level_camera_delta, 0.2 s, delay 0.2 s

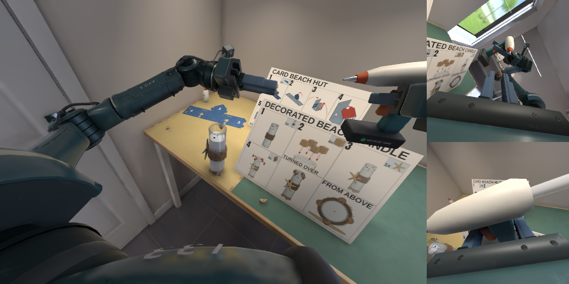R 362 173 307, 17 44 88, 98 -1 -19, 55. L 130 177 368, 92 2 -40, -25 -74 -62, 16. Base. Camera 566, 0 69 73, 100 0 0

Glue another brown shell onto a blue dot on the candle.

R500499500500500500498 L448550526448499521496 B500500500
